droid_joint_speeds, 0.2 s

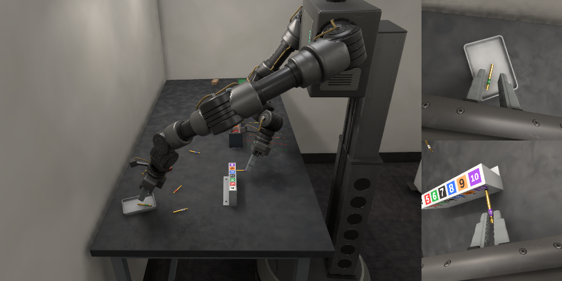R joints 37 8 -97 103 -21 -71 -54, 326 96 52, 40 37 -84, 6 -93 -37, 9. L joints 69 25 -111 54 -29 -13 -64, 706 288 55, 48 -4 -87, -9 -100 0, 24. Torso joints 889. Base. Camera 321 1231 835, 12 -86 -50, -99 -11 -4

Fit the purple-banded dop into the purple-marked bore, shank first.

[-0.02, 0.01, 0.07, -0.03, -0.02, 0.03, -0.05, 1.00, 0.00, -0.01, 0.00, -0.02, 0.00, 0.01, -0.01, 0.78, 0.000, 0.000, 0.000, 0.00]
